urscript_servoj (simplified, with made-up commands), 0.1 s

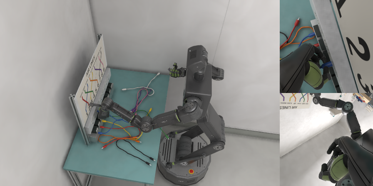R joints -49 20 19 131 -14 75 -102, 201 -235 317, 16 10 98, 31 94 -15, 17, tips 17 24 107, 17 69 108, 6 44 74, -10 40 66, -21 39 59. L joints 62 13 -24 58 34 -92 122, 691 163 171, 42 -69 -59, -1 -65 76, 1, tips 15 -37 107, 18 -59 110, 7 -46 63, -10 -44 56, -22 -42 51. Torso joints 454. Base. Camera 179 1235 1746, 12 -63 -77, -99 -17 -2
right: servoj([-0.8528, 0.3573, 0.3374, 2.2857, -0.2505, 1.3078, -1.7859])
right: rq_move(209)
right: set_thumb([0.017, 0.024, 0.107])
right: set_index([0.017, 0.069, 0.108])
right: set_middle([0.006, 0.044, 0.074])
right: set_ring([-0.010, 0.040, 0.066])
right: set_little([-0.021, 0.039, 0.059])
left: servoj([1.0784, 0.2260, -0.4265, 1.0112, 0.5972, -1.6027, 2.1277])
left: rq_move(253)
left: set_thumb([0.015, -0.037, 0.107])
left: set_index([0.018, -0.059, 0.110])
left: set_middle([0.007, -0.046, 0.063])
left: set_ring([-0.010, -0.044, 0.056])
left: set_little([-0.022, -0.042, 0.051])
set_torso([0.454])
set_base([0.000, 0.000, 0.0000])

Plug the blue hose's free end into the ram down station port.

right: servoj([-0.8538, 0.3569, 0.3376, 2.2865, -0.2507, 1.3083, -1.7863])
right: rq_move(208)
right: set_index([0.017, 0.070, 0.108])
left: servoj([1.0714, 0.2296, -0.4248, 1.0235, 0.5977, -1.6097, 2.1334])
left: rq_move(254)
left: set_thumb([0.016, -0.038, 0.106])
left: set_index([0.019, -0.058, 0.109])
left: set_ring([-0.011, -0.044, 0.056])
left: set_little([-0.022, -0.041, 0.051])
